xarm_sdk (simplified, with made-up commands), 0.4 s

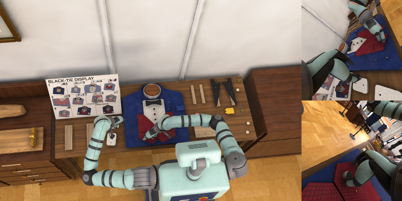R 331 166 890, 1 6 -100, -26 96 5, 16, tips 13 20 88, 14 60 92, 5 37 62. L 397 340 1002, 0 0 -100, -61 79 0, 21, tips 13 -16 105, 13 -62 106, 6 -36 62. Base. Camera -231 279 2761, 40 -7 -91, -11 -99 3
right.set_servo_cartesian([330.9, 166.1, 889.7, 176.9, 1.7, -165.1])
right.set_gripper_position(164)
right.move_thumb(13.4, 20.2, 88.3)
right.move_index(13.8, 59.9, 91.9)
right.move_middle(5.3, 36.7, 62.1)
left.set_servo_cartesian([397.2, 340.0, 1001.6, -179.9, 0.0, -142.4])
left.set_gripper_position(221)
left.move_thumb(12.6, -15.7, 104.6)
left.move_index(12.9, -62.2, 105.8)
left.move_middle(5.6, -36.3, 61.9)
base.move(0.0, 0.0, 0.0)

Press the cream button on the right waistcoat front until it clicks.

right.set_servo_cartesian([339.5, 150.8, 911.2, 176.4, 1.1, -167.6])
right.set_gripper_position(202)
right.move_thumb(14.4, 16.2, 94.3)
right.move_index(13.7, 60.0, 91.8)
right.move_middle(5.3, 36.7, 61.9)
left.set_servo_cartesian([398.5, 342.0, 1000.6, -179.9, 0.0, -142.4])
left.set_gripper_position(222)
left.move_thumb(12.4, -15.8, 104.7)
left.move_middle(5.6, -36.4, 62.0)
base.move(0.0, 0.2, 0.0)
